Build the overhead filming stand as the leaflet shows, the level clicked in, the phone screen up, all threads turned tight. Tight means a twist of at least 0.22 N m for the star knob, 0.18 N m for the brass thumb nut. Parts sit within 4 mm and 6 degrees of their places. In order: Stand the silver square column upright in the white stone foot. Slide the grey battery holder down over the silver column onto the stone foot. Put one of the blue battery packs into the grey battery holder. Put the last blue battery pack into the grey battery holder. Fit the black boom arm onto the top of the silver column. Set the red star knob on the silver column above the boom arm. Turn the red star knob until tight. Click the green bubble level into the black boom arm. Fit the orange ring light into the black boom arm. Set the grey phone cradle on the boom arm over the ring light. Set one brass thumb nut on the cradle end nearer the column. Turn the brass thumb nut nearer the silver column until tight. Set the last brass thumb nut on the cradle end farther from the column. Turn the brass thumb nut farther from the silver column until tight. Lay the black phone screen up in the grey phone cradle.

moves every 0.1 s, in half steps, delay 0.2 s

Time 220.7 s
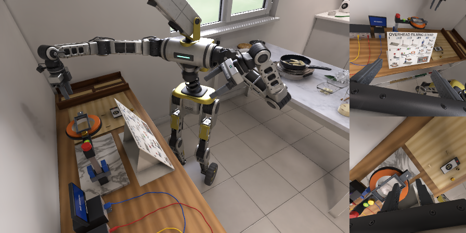C540 R361624451500600500496500600036e396587509 L526602417420559502496492600110e611629431

R502500496 B500500478
L503500499
R504500495
L503500499
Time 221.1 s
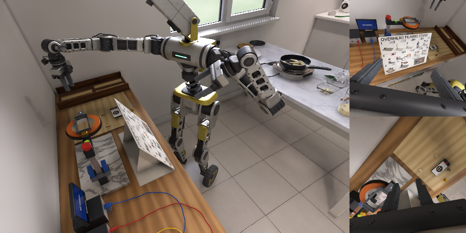C540 R355624467500600500505500600036e396587524 L516602416420559510506492600110e600629421

R500500500
hold
hold
hold
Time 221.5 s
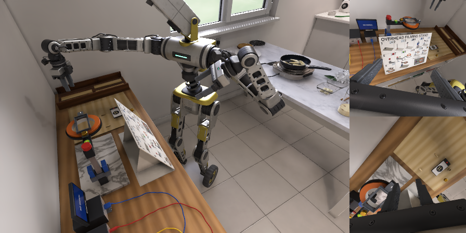C540 R355624466500600500505500600036e396587523 L517602416420559509506492600110e600629421

R509520510501494498508
R516538521499486497500
R518548526500484496500
R522548527500482496500
R530562534501478496500
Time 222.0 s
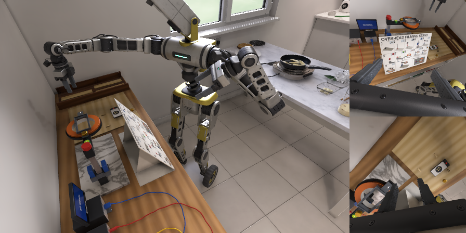C540 R357628468501600500500500600044e395590527 L517602416420559509506492600110e600629421

R537576545500472494500
R544584555500468494500
R548584556502466494500
R549582557501466496500
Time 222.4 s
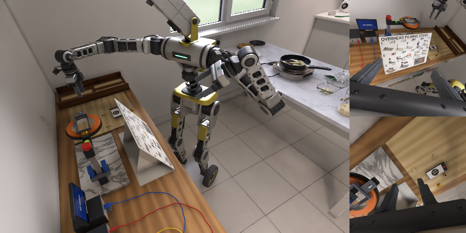C540 R363642475504600501484500599044e393596539 L517602416420559509506492600110e600629421

R551580557501466496500
R554576561501466498500
R557572564501466498500
R561566565500466500500
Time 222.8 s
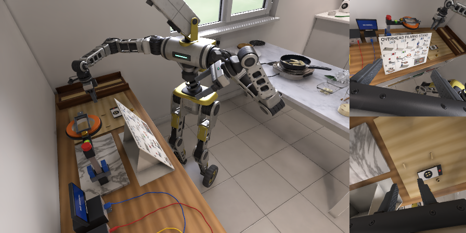C540 R374659488506600503460500592044e394602554 L517602416420559509506492600110e600629421

R563562566499466502500
R564558568497466501500
R566554569497466501500
R569550568497466503500
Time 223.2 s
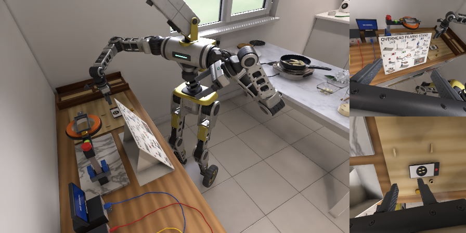C540 R385672499505600504440500580044e399604568 L517602416420559509506492600110e600629421

R569548566495468502500
R566554565495470502500
R558560558495474502500
R539554538497482501500
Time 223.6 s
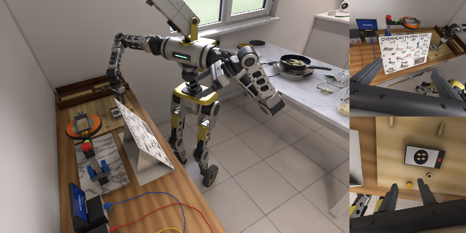C540 R401685516502600502420500561044e405602581 L517602416420559509506492600110e600629421

R521542518499492502500
R506524507500498500500
hold
hold
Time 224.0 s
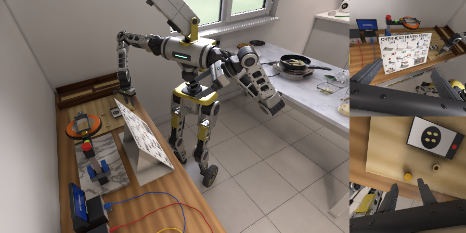C540 R410696524500600500413500549044e408601584 L517602416420559509506492600110e600629421

R500500500
R500502500
R500514500
R500528500
R498542499
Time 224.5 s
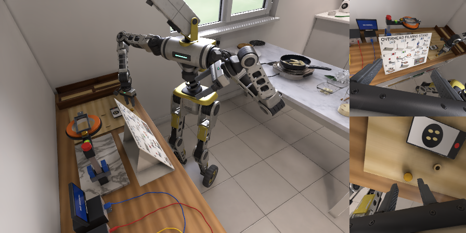C540 R410697525500600500413500549044e407601584 L517602416420559509506492600110e600629421

R500548500
R500542500
R500530500
R500514500
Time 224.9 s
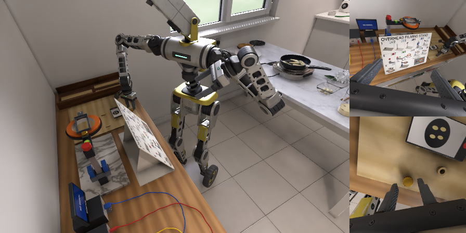C540 R410705525500600500413500549044e405604580 L517602416420559509506492600110e600629421

hold
hold
R500500500500500500460
R500500500500500500460
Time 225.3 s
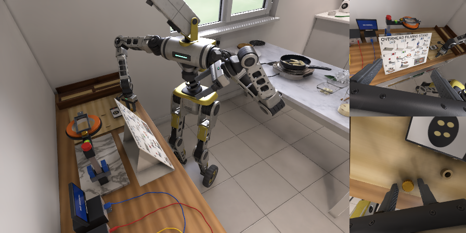C540 R410709525500600500413500549044e404606578 L517602416420559509506492600110e600629421

R500500500500498500460
R500500500500498500490
R500498500500500500490
R500488500500500500490
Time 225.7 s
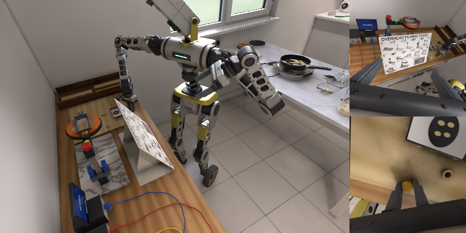C540 R410709525500600500413500548025e404606578 L517602416420559509506492600110e600629421

R498474495
R482454474500494500500
R464440453500486500500
R452438433500480500500
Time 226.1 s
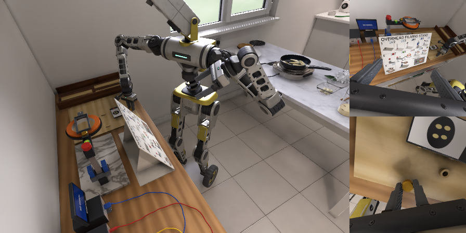C540 R410706524500600500412500548025e404605579 L517602416420559509506492600110e600629421

R447442425500478500500
R444444420500476500500e474504454
R444444420500476500500e473500445
R444444420499476502500e475496442
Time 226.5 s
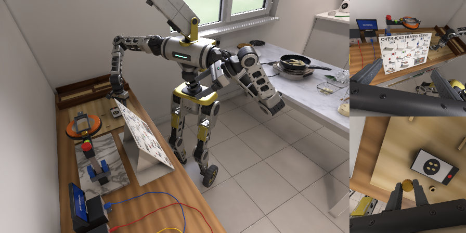C540 R399693510501600500406500535025e402605575 L517602416420559509506492600110e600629421

R447444423499474502500
R450440422500472500500
R452436423500472500500
R454434423500470500500
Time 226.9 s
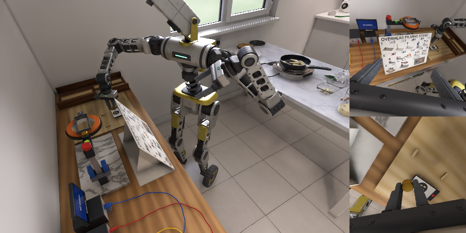C540 R388681493500600500401500516025e397605563 L517602416420559509506492600110e600629421

R455432426500470500500
R457430426499470502500
R459428425499468502500
R459428425500466500500
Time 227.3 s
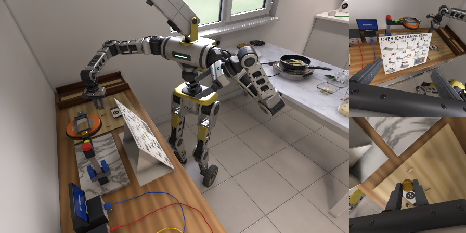C540 R378666477501600500400501494025e394603548 L517602416420559509506492600110e600629421

R459428425500466500500
R464430425499464502500
R469436429499466502500
R478458445499472502500
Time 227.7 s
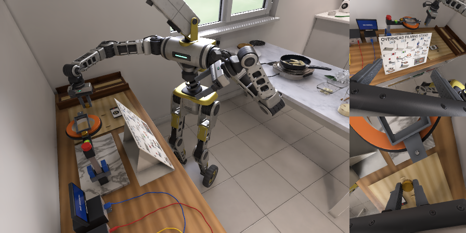C540 R369651461501600500405501470025e394599531 L517602416420559509506492600110e600629421

R485480465499482502500
R490496486
R495500496500498500500
hold
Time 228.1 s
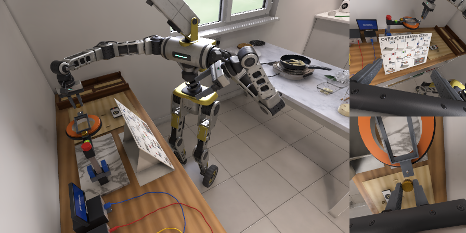C540 R365643450500600500411500453025e397595515 L517602416420559509506492600110e600629421

hold
R500500500500456500500
R500500500500412500500
R500500500500392500500
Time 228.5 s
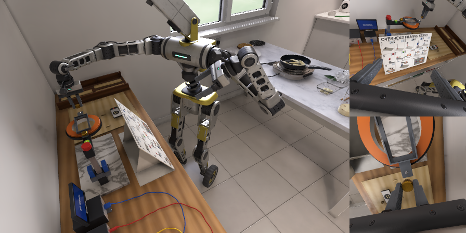C540 R365643450500600500413500450025e398595514 L517602416420559509506492600110e600629421

R500500500500392500500
R500500500500392500500
R500500500500390500500
R500500500500390500500
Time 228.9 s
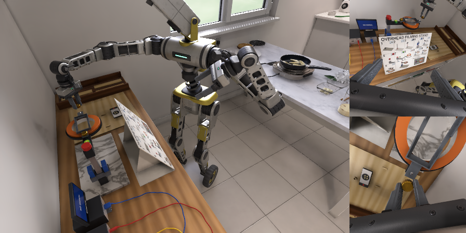C540 R365643450500600500463500407025e398595514 L517602416420559509506492600110e600629421

R499500502500392500500
R499500502500392500500
R501500498500398500500
R506504489500434500500
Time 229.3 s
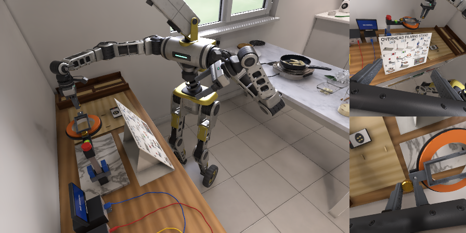C540 R365643450500600500550500413025e398595514 L517602416420559509506492600110e600629421

R509510480
R511516476500496500500
R508518479
R505518487
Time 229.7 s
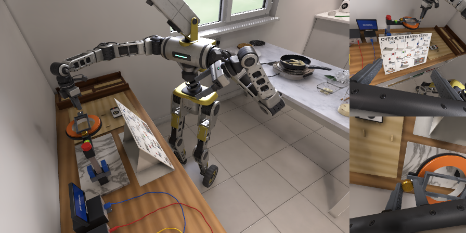C540 R366645448500600500579500439025e398596512 L517602416420559509506492600110e600629421

R502516494
R500514500
R499510502500508500500
R500506500500546500500
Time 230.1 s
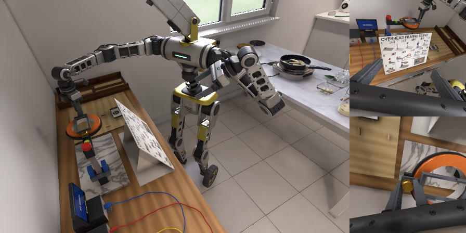C540 R367648445500600500579500439025e399597510 L517602416420559509506492600110e600629421

R500502500500588500500
R500502500500608500500e500492500
R500502500500612500500
R501502498502612501500
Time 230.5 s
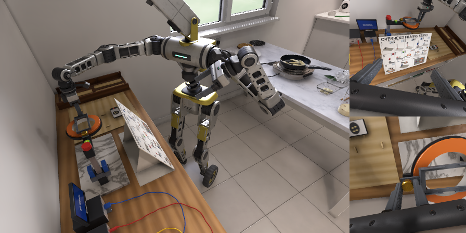C540 R367649446500600500547500412024e399598510 L517602416420559509506492600110e600629421

R501502498502614501500
R501502498500614500500
R501502498500614500500
R501502498500612500500
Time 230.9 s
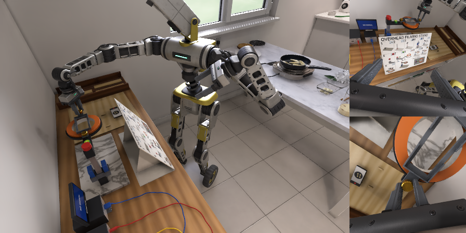C540 R367649446500600500467500406024e399597510 L517602416420559509506492600110e601629421

R501502498500612500500
R501502498500614500500
R501502498500614500500
R501502498499614502500
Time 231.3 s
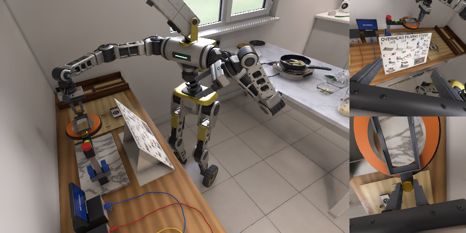C540 R367649446500600500413500451024e399597510 L517602416420559509506492600110e601629421

R501502498499614502500
R501502498500614500500
R501502498500614500500
R501502498501612503500
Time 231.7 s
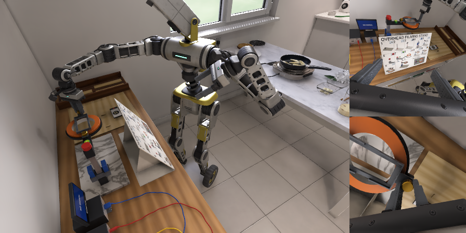C540 R367649446500600500405500532024e399597510 L517602416420559509506492600110e601629421

R501502498501612503500
R499502497502614501500
R499502497500614500500
R501502498500614500500
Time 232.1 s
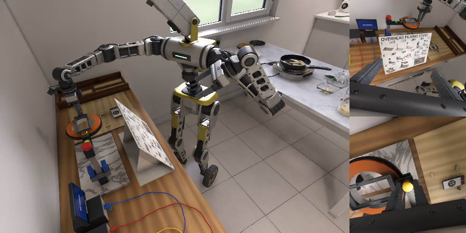C540 R367649446500600500469500595024e399597510 L517602416420559509506492600110e601629421

R501502498502614501500
R501502498502614501500
R501502498500612500500
R500502500500612500500
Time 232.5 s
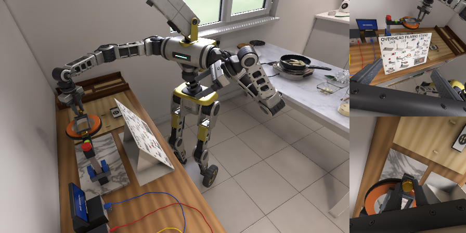C540 R367649446500600500549500587024e399597510 L517602416420559509506492600110e601629421

R499502497500614500500
R499502497499614502500
R499502497499606502500
R500502500500568500500
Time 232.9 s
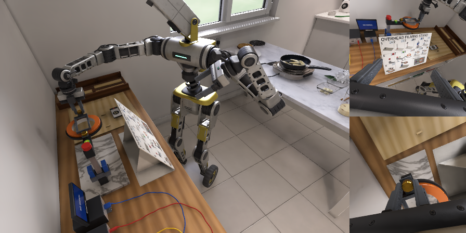C540 R367649445501600500597499522024e399597510 L517602416420559509506492600110e601629421

hold
R501500498499504502500
hold
hold
